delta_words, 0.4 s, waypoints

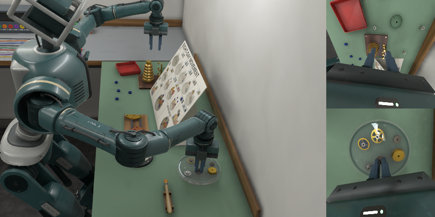R 176 913 1013, 0 100 1, 100 0 -9, 7. L 1 762 1706, 1 100 -1, 100 -1 -7, 30. Base. Camera 935, 3 55 84, 100 -5 0

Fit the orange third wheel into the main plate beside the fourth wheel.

R up 16 close 7 B500500500
